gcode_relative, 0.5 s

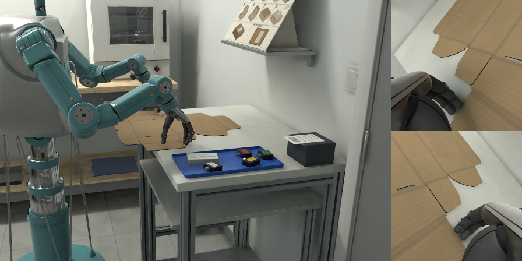R 496 -276 943, -18 -6 -98, 93 33 -19, 74, tips 15 2 125, 21 93 125, 5 90 125. L 471 202 941, -19 3 -98, -97 18 19, 49, tips 15 -15 124, 21 -79 126, 4 -79 125. Base. Camera 245 -1696 1442, 21 93 -30, 98 -22 1

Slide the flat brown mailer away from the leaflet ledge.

T1 G91 G1 X-2.0 Y-0.3 Z0.2 A0.0 B0.0 C0.0 S73.5
T1 M100 (index) -0.1 -1.6 -0.4
T1 M100 (middle) -0.2 1.8 -0.1
T2 G91 G1 X-2.0 Y-0.4 Z0.2 A0.0 B0.0 C0.0 S48.1
T2 M100 (index) -1.1 -0.6 -0.3
